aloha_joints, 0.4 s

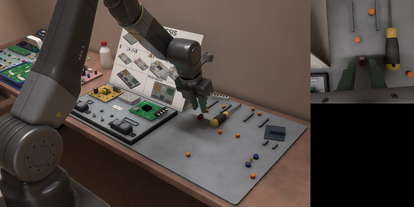R joints -4 47 89 -1 26 3, 628 -28 758, 31 1 -95, 3 -100 0, 23. Torso joints 351. Base. Camera -167 -620 1355, 61 61 -50, 68 -73 -7
[-0.069, 0.813, 1.555, -0.023, 0.462, 0.060, 0.21, 0.351, 0.000, 0.000, 0.000]

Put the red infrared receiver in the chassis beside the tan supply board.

[-0.070, 0.862, 1.552, -0.027, 0.416, 0.065, 0.21, 0.351, 0.000, 0.000, 0.000]
